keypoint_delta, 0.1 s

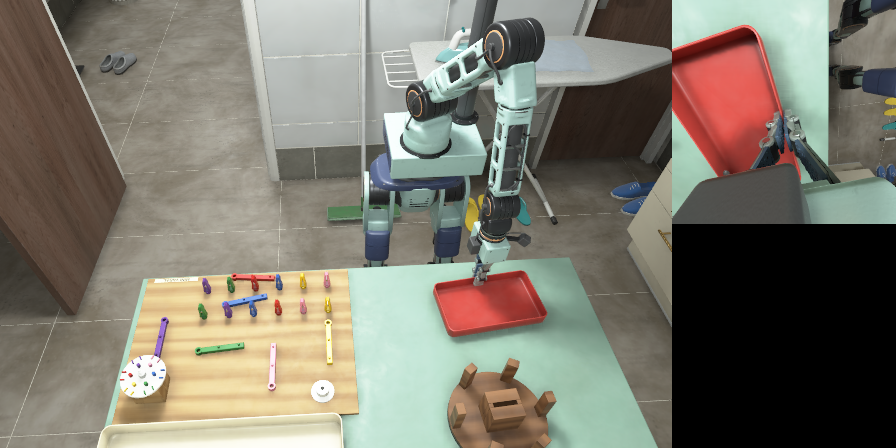R 363 1102 798, 0 100 -1, -17 1 99, 2. Base. Camera 1131, -2 74 67, 100 2 0

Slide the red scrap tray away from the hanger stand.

R528501516500500504501500495 B500500500
